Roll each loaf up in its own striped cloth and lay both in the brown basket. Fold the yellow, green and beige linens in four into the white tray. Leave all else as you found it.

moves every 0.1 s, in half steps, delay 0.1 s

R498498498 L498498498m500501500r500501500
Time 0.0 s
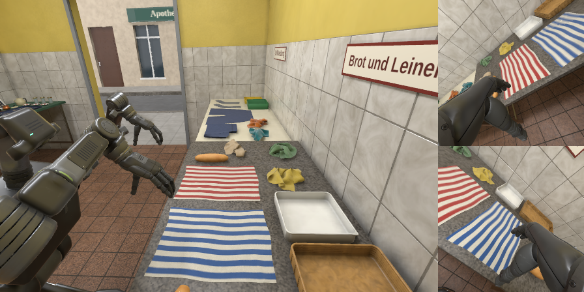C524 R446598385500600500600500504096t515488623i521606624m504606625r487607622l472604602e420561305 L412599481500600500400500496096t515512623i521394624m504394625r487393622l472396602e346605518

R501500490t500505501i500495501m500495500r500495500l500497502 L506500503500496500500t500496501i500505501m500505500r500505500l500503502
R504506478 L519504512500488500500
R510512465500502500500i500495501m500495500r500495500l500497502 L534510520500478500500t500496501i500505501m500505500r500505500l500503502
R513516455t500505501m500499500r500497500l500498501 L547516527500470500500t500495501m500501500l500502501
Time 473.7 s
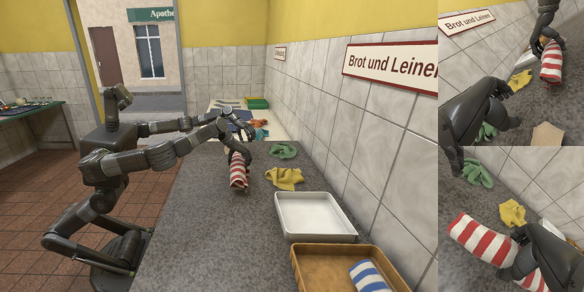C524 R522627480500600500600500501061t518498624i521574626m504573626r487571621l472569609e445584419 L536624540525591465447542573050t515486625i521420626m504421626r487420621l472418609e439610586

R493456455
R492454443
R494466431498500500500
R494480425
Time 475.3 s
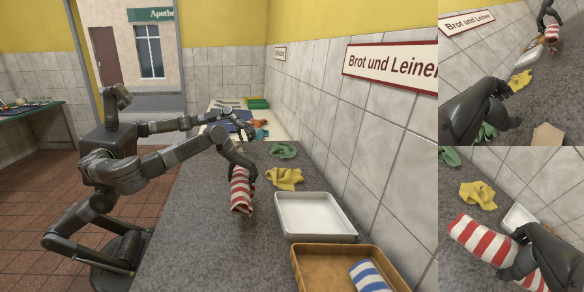C524 R520617428500600500600500501061t518498624i521574626m504573626r487571621l472569609e429585387 L536623540525591466447542573050t515486625i521420626m504421626r487420621l472418609e439610586

hold
hold
hold
hold
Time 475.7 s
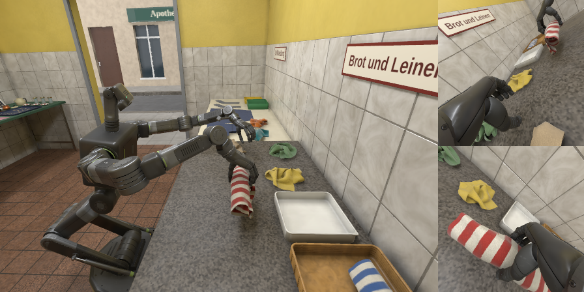C524 R520617428500600500600500501061t518498624i521574626m504573626r487571621l472569609e429585387 L536623540525591466447542573050t515486625i521420626m504421626r487420621l472418609e439610586

hold
hold
R496496502
hold
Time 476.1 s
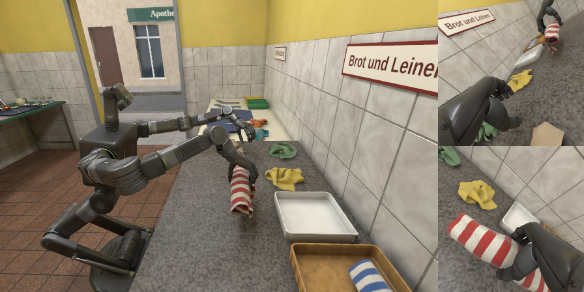C524 R520617428500600500600500501061t518498624i521574626m504573626r487571621l472569609e429585387 L536623540525591466447542573050t515486625i521420626m504421626r487420621l472418609e439610586

hold
hold
hold
hold
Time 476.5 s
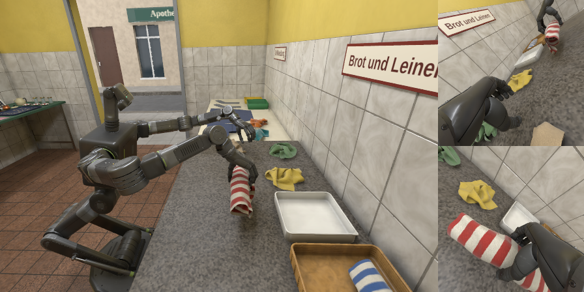C524 R520617428500600500600500501061t518498624i521574626m504573626r487571621l472569609e429585387 L536623540525591466447542573050t515486625i521420626m504421626r487420621l472418609e439610586

B501498500
R498496502 B501497500
B501496500
B502494500
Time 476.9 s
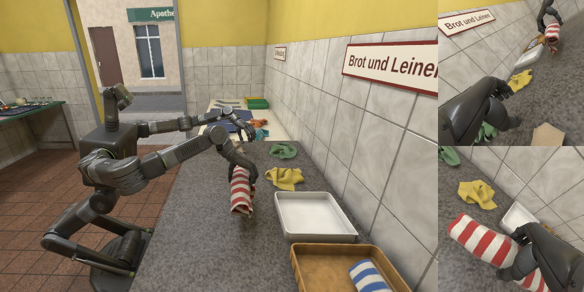C524 R521617427500600500600500501061t518498624i521574626m504573626r487571621l472569609e429585386 L536624539525591466447542573050t515486625i521420626m504421626r487420621l472418609e440610585

B503493500
B503492500
B503491500
B503491500
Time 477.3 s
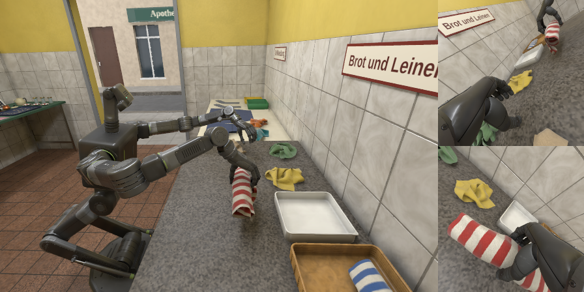C524 R522617424500600500600500501061t518498624i521574626m504573626r487571621l472569609e431585383 L538624536525591466447542573050t515486625i521420626m504421626r487420621l472418609e441610582

B503491500
B503490500
B504490500
B504491500
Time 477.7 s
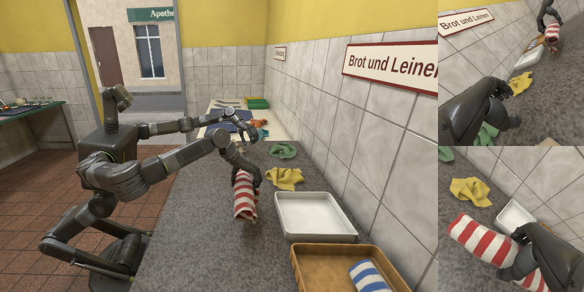C524 R523617419500600500600500501061t518498624i521574626m504573626r487571621l472569609e432585379 L539623532525591466447542573050t515486625i521420626m504421626r487420621l472418609e443610578

B503492500
B502492500
B502493500
B502494500
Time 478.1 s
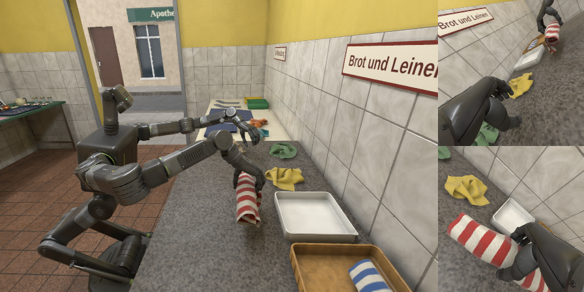C524 R525617416500600500600500501061t518498624i521574626m504573626r487571621l472569609e434585375 L540623528525591466447542573050t515486625i521420626m504421626r487420621l472418609e444610574

B502495500
B502496500
hold
hold
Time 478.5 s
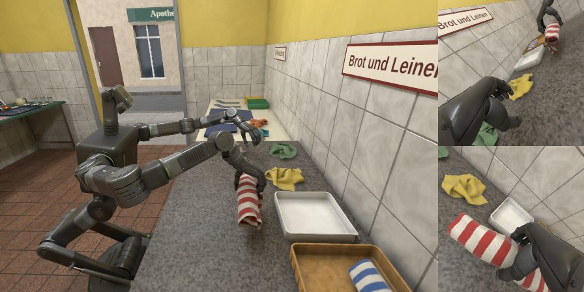C524 R526617414500600500600500501061t518498624i521574626m504573626r487571621l472569609e435585374 L541624526525591466447542573050t515486625i521420626m504421626r487420621l472418609e445610572

B500499500
B500498500
B501496500
B502495500
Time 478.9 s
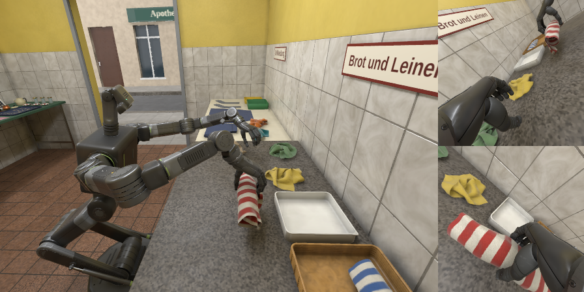C524 R526617414500600500600500501061t518498624i521574626m504573626r487571621l472569609e435585373 L541623526525591466447543573050t515486625i521420626m504421626r487420621l472418609e445610572

B503493500
B503493500
B503492500
B503491500
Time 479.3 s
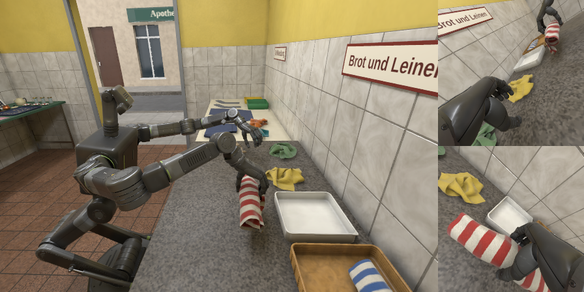C524 R527617410500600500600500501061t518498624i521574626m504573626r487571621l472569609e436585370 L543624522525591466447542573050t515486625i521420626m504421626r487420621l472418609e446610568

B503490500
B503490500
B503491500
B503491500
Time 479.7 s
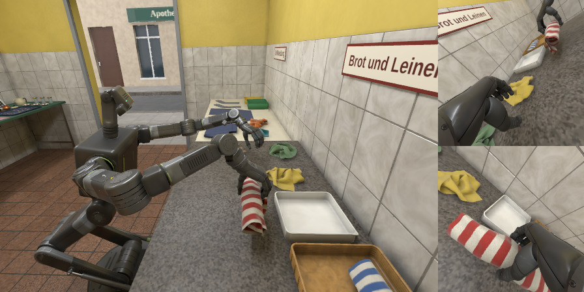C524 R529617406500600500600500501061t518498624i521574626m504573626r487571621l472569609e438585366 L544623518525591466447542573050t515486625i521420626m504421626r487420621l472418609e448610564

B503491500
B503491500
B503492500
B503493500
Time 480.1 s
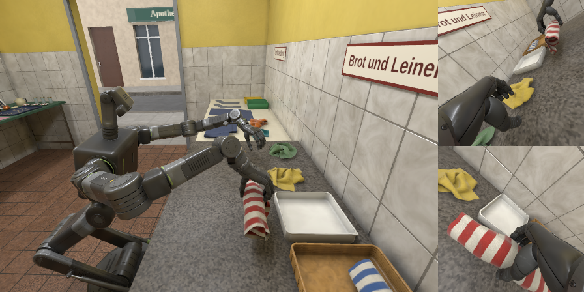C524 R530617402500600500600500501061t518498624i521574626m504573626r487571621l472569609e439585362 L546623514525591466447542573050t515486625i521420626m504421626r487420621l472418609e449610561

B502495500
B501496500
B501497500
L496496502
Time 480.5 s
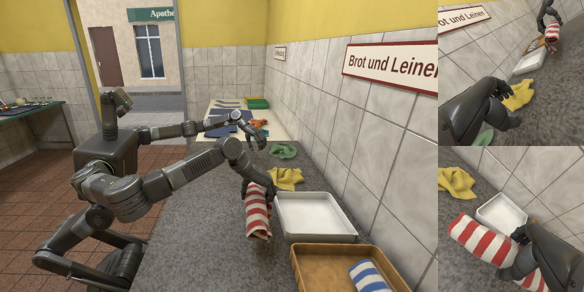C524 R531617401500600500600500501061t518498624i521574626m504573626r487571621l472569609e440585360 L546623513525591466447542573050t515486625i521420626m504421626r487420621l472418609e450610559

hold
B500499500
B501497500
B502495500
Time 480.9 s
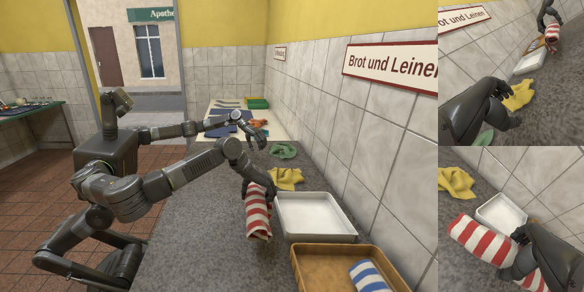C524 R531617400500600500600500501061t518498624i521574626m504573626r487571621l472569609e440585359 L547623512525591465447542573050t515486625i521420626m504421626r487420621l472418609e450610558

B502494500
B502493500
B503492500
B503492500
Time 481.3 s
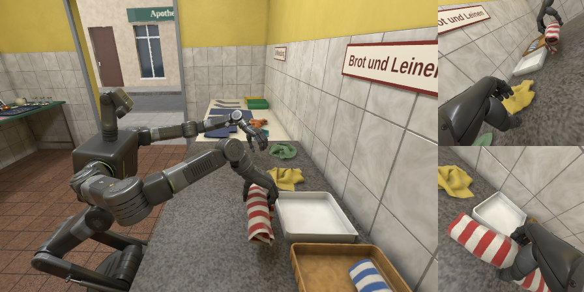C524 R532617397500600500600500501061t518498624i521574626m504573626r487571621l472569609e441585356 L548623509525591466447542573050t515486625i521420626m504421626r487420621l472418609e451610555

B503491500
B503490500
B504490500
B504491500
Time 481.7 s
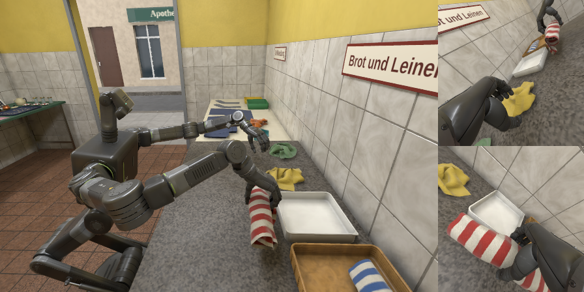C524 R534617393500600500600500501061t518498624i521574626m504573626r487571621l472569609e443585352 L549623505525591466447542573050t515486625i521420626m504421626r487420621l472418609e453610551

B503491500
B503491500
B503492500
B502493500
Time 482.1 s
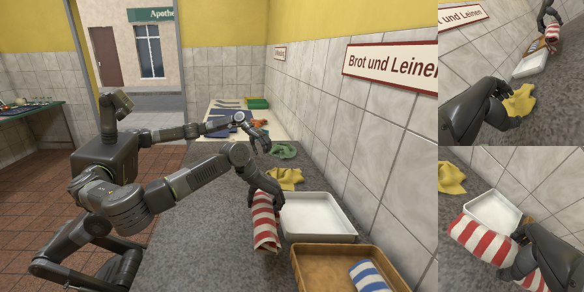C524 R535617389500600500600500501061t518498624i521574626m504573626r487571621l472569609e444585349 L551623501525591466447542573050t515486625i521420626m504421626r487420621l472418609e454610547

B502494500
B502495500
B501496500
hold
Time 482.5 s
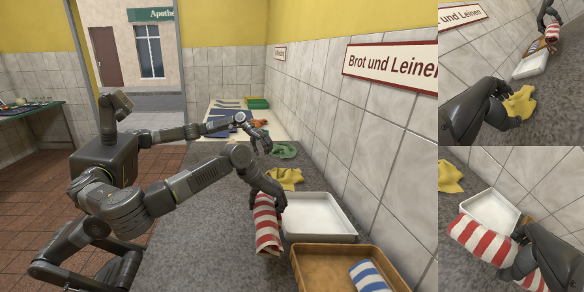C524 R536617387500600500600500501061t518498624i521574626m504573626r487571621l472569609e445585346 L552623499525591466447542573050t515486625i521420626m504421626r487420621l472418609e455610545

B501499500
hold
B501498501
B501496501
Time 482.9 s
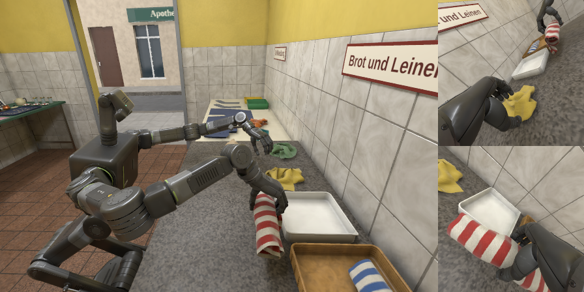C524 R537617387500600500600500501061t518498624i521574626m504573626r487571621l472569609e445585346 L552623499525591466447542573050t515486625i521420626m504421626r487420621l472418609e455610545

B501495500
B502494499
B503493500
B503492500
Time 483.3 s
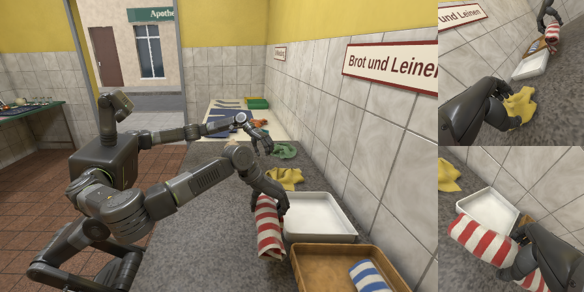C524 R537617384500600500600500502061t518498624i521574626m504573626r487571621l472569609e446585343 L553623496525591466447542573050t515486625i521420626m504421626r487420621l472418609e456610542

B503491500
B503490500
B503490500
B503491500
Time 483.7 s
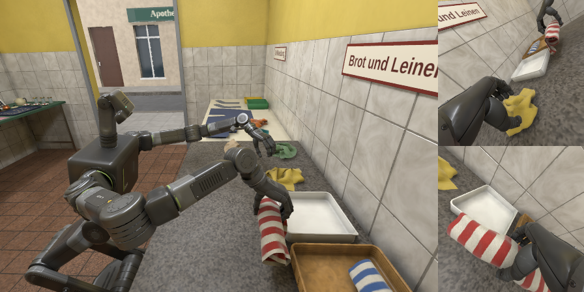C524 R539617380500600500600500502061t518498624i521574626m504573626r487571621l472569609e448585339 L555623492525591466447542573050t515486625i521420626m504421626r487420621l472418609e458610538

B504491500
B503491500
B503491500
B503492500
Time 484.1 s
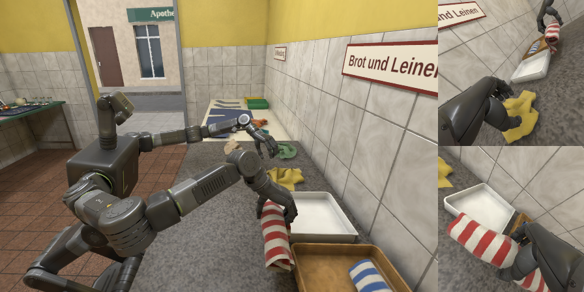C524 R541617376500600500600500502061t518498624i521574626m504573626r487571621l472569609e449585335 L556624488525591466447542573050t515486625i521420626m504421626r487420621l472418609e459610534

B503493500
B502495500
B501496500
B501497500
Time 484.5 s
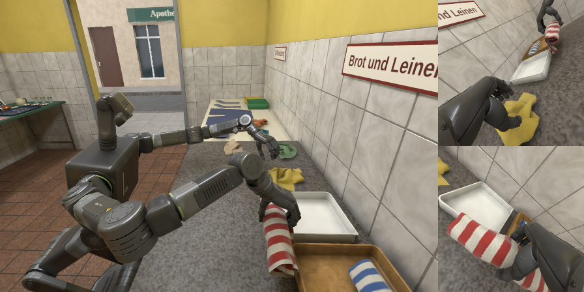C524 R542617373500600500600500501061t518498624i521574626m504573626r487571621l472569609e450585333 L557623485525591466447542573050t515486625i521420626m504421626r487420621l472418609e461610532

hold
B500499500
B500498500
B501497500
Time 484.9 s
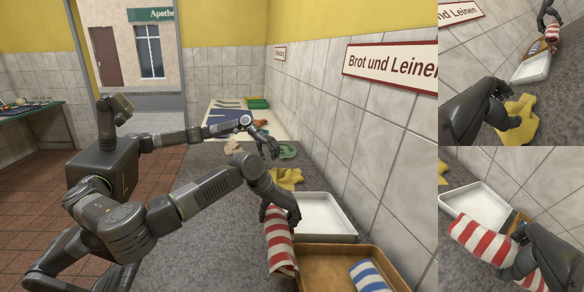C524 R542617373500600500600500501061t518498624i521574626m504573626r487571621l472569609e451585332 L557623485525591466447542573050t515486625i521420626m504421626r487420621l472418609e461610531

B502496500
B502495500
B502493500
B503492500
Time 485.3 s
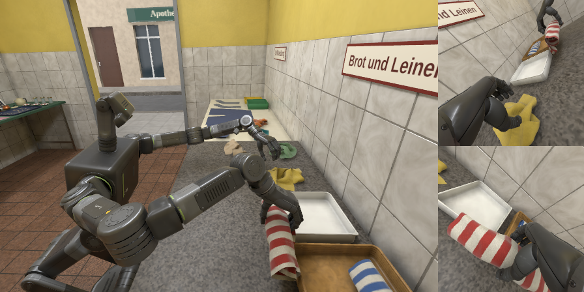C524 R543617371500600500600500502061t518498624i521574626m504573626r487571621l472569609e452585330 L558624483525591466447542573050t515486625i521420626m504421626r487420621l472418609e462610528

B503492500
B503491500
B503491500
B503490500
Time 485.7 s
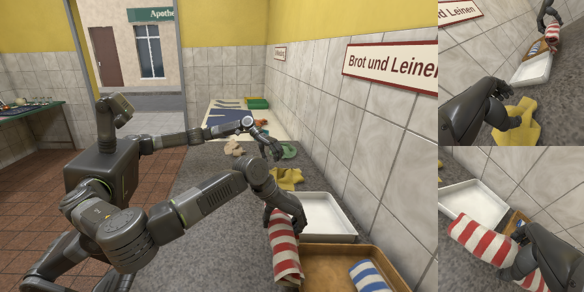C524 R544617367500600500600500502061t518498624i521574626m504573626r487571621l472569609e453585326 L560623479525591466447542573050t515486625i521420626m504421626r487420621l472418609e463610525

B503490500
B504491500
B504492500
B503492500
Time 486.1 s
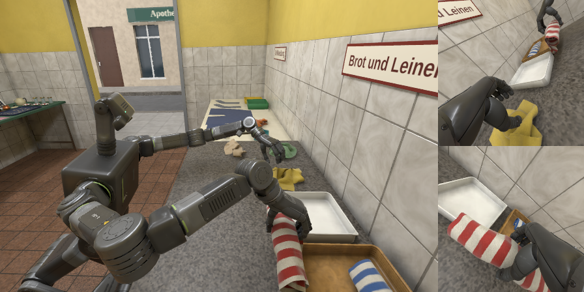C524 R546617363500600500600500501061t518498624i521574626m504573626r487571621l472569609e455585322 L561623475525591466447542573050t515486625i521420626m504421626r487420621l472418609e465610521

B502492500
B502493500
B502495500
B501496500
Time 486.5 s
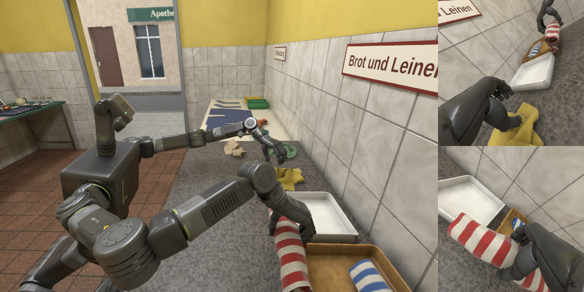C524 R547617360500600500600500501061t518498624i521574626m504573626r487571621l472569609e456585319 L562623472525591466447542573050t515486625i521420626m504421626r487420621l472418609e466610518

hold
B501499501
hold
B501498500
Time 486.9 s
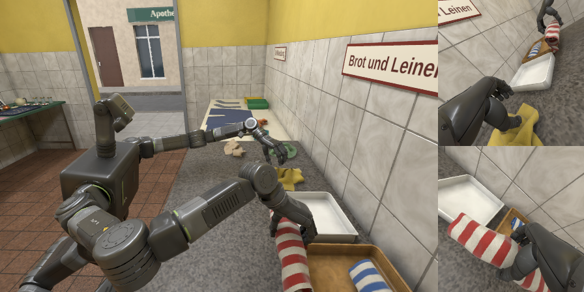C524 R547617360500600500600500502061t518498624i521574626m504573626r487571621l472569609e456585319 L563623472525591466446542573050t515486625i521420626m504421626r487420621l472418609e466610517

B501496499
B501495500
B502494500
B503493500
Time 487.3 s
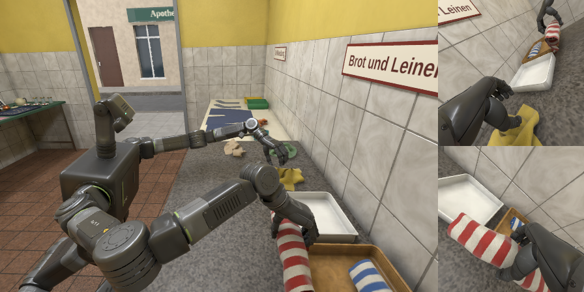C524 R548617357500600500600500502061t518498624i521574626m504573626r487571621l472569609e457585317 L563623469525591466447542573050t515486625i521420626m504421626r487420621l472418609e467610515

B503492500
B503492500
B503491500
B503490500
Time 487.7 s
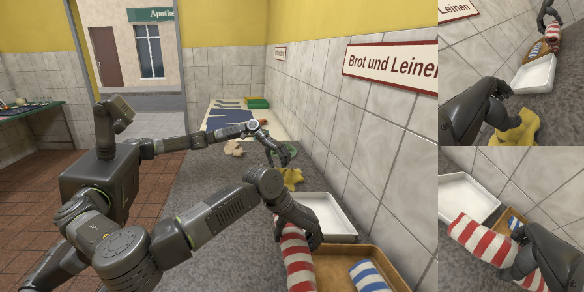C524 R550617354500600500600500502061t518498624i521574626m504573626r487571621l472569609e458585313 L565623466525591466447542573050t515486625i521420626m504421626r487420621l472418609e468610512

B503490500
B503491500
B503491500
B503491500
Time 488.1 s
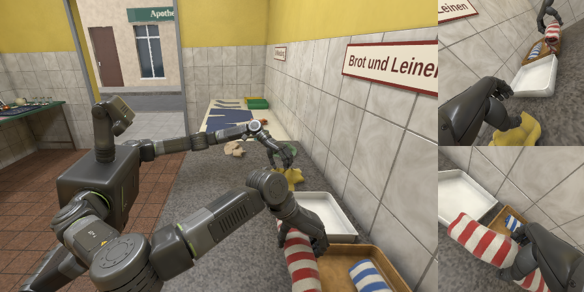C524 R551617350500600500600500502061t518498624i521574626m504573626r487571621l472569609e460585309 L566623462525591466447542573050t515486625i521420626m504421626r487420621l472418609e470610508

B503492500
B503493500
B502494500
R498496502 B502495500
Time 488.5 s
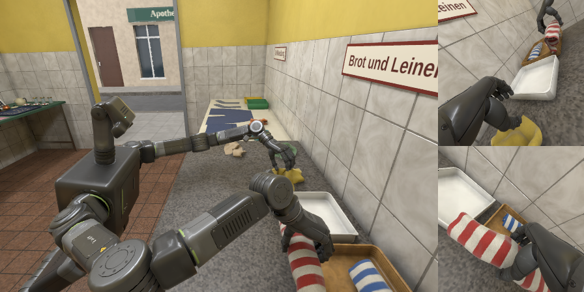C524 R552617346500600500600500502061t518498624i521574626m504573626r487571621l472569609e461585306 L568623458525591466446542573050t515486625i521420626m504421626r487420621l472418609e471610504

B501497500
hold
B500499500
hold
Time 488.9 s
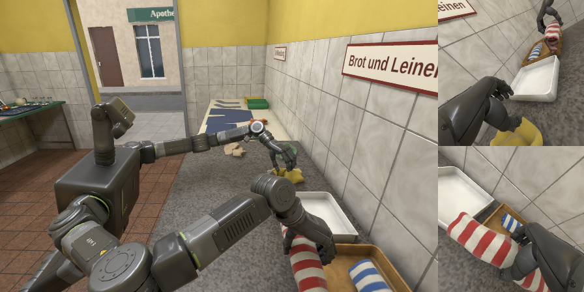C524 R553617346500600500600500502061t518498624i521574626m504573626r487571621l472569609e461585305 L568623458525591466447542573050t515486625i521420626m504421626r487420621l472418609e471610504

B501498500
B502496500
B502494500
B502493500
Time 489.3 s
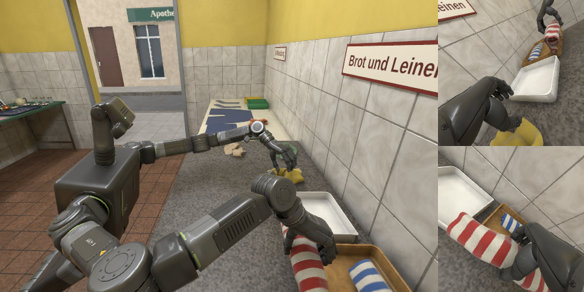C524 R553617344500600500600500502061t518498624i521574626m504573626r487571621l472569609e462585303 L569623456525591466446542573050t515486625i521420626m504421626r487420621l472418609e472610502

B503492500
B503492500
B503491500
B503491500
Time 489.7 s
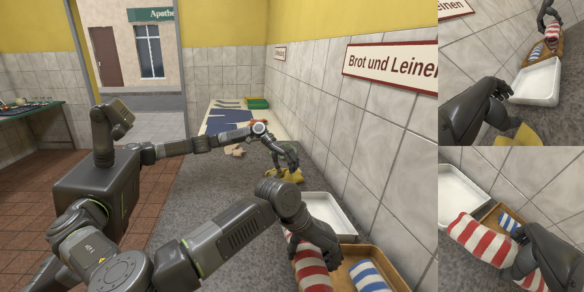C524 R555617340500600500600500502061t518498624i521574626m504573626r487571621l472569609e463585300 L570623453525591466446542573050t515486625i521420626m504421626r487420621l472418609e473610498

B504490500
B504490500
B503491500
B503491500
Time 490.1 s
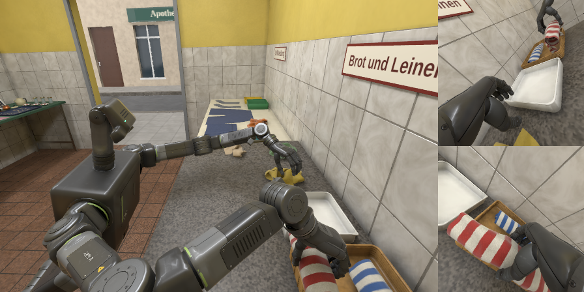C524 R557617336500600500600500502061t518498624i521574626m504573626r487571621l472569609e465585296 L572624448525591466446542573050t515486625i521420626m504421626r487420621l472418609e475610494

B503492500
B503493500
B502494500
B501495500
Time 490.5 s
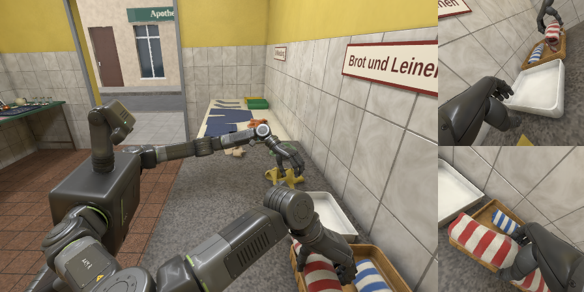C524 R558617333500600500600500502061t518498624i521574626m504573626r487571621l472569609e466585292 L573623445525591466446542573050t515486625i521420626m504421626r487420621l472418609e476610491

B501496500
hold
hold
B500499500
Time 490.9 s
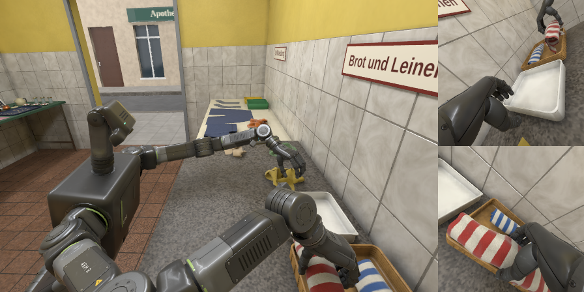C524 R558617332500600500600500502061t518498624i521574626m504573626r487571621l472569609e467585291 L573623444525591466446542573050t515486625i521420626m504421626r487420621l472418609e477610490

B501497500
B502496501
B502494500
B502493500
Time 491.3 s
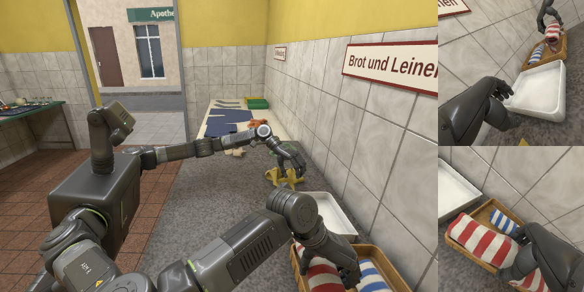C524 R559617331500600500600500502061t518498624i521574626m504573626r487571621l472569609e468585290 L574623443525591466446542573050t515486625i521420626m504421626r487420621l472418609e477610488

B503492500
B504491500
B503490500
B503491500
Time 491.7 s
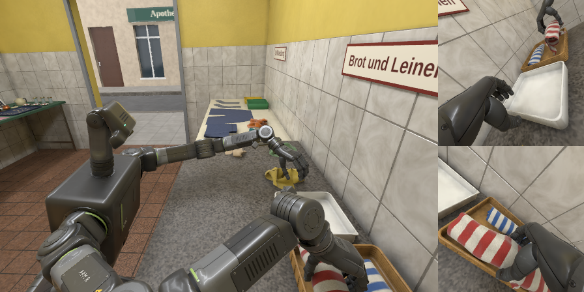C524 R560617327500600500600500502061t518498624i521574626m504573626r487571621l472569609e469585286 L576623439525591466446542573050t515486625i521420626m504421626r487420621l472418609e479610485

B503491500
B503491500
B503492500
B503494500
